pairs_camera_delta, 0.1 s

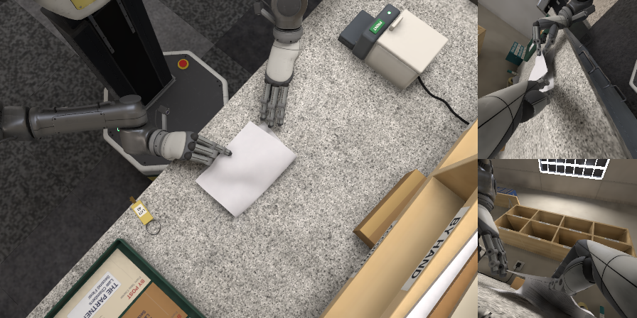R -32 -14 922, 93 28 23, 25 -2 -97, 0, tips 17 40 136, 18 54 135, 7 48 68, -12 47 60. L 117 -188 1004, 32 27 91, 37 -92 14, 39, tips 30 -105 101, 29 -155 105, 5 -165 110, -19 -156 105. Camera 953, -1 -23 -97

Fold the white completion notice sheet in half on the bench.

R: position x=+0 y=+0 z=+0 rotation rx=+0.5 ry=+0.1 rz=-0.2 thumb thumb_x=+2 thumb_y=+18 thumb_z=-6 index index_x=+2 index_y=-14 index_z=-5 middle middle_x=+0 middle_y=-1 middle_z=+0 ring ring_x=+0 ring_y=-1 ring_z=+0 | L: position x=+17 y=+15 z=-3 rotation rx=+0.0 ry=+0.7 rz=+3.4 grip=+1 thumb thumb_x=+0 thumb_y=+0 thumb_z=-1 index index_x=+0 index_y=+0 index_z=+0 middle middle_x=+0 middle_y=-1 middle_z=-1 ring ring_x=+0 ring_y=+0 ring_z=+0
